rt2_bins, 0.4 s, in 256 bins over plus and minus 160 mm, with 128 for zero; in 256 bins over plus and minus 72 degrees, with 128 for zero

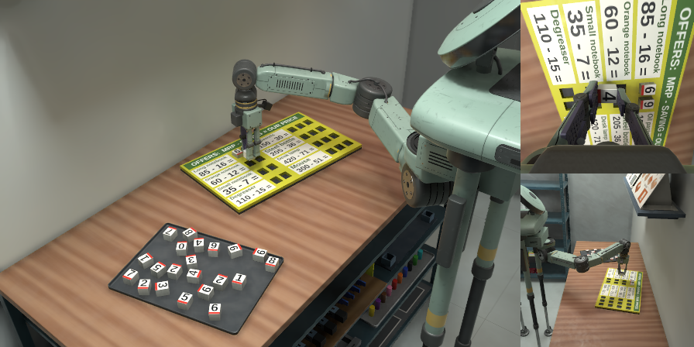R 810 -8 92, -1 1 -100, 97 -25 -1, 30. Base. Camera -209 1060 1025, 55 -61 -57, -75 -65 -4

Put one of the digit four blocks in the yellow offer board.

0 142 111 109 128 128 134 203 128 128 128
